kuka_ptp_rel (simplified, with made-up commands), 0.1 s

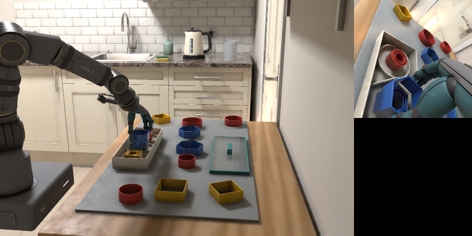R joints 50 19 86 121 -7 24 -24, 384 255 74, 0 -1 -100, 50 86 -1, 56, tips 13 4 105, 17 73 105, 4 73 105. Torso joints 487. Base. Camera 668 -943 487, -13 95 -28, 99 13 -1

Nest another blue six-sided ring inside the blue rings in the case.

PTP_REL {A1 -1.76, A2 0.38, A3 -1.96, A4 0.48, A5 -0.53, A6 -1.13, A7 0.13}
GRIP(41.1)
SET_index({index_x 1.3, index_y -0.7, index_z 0.0})
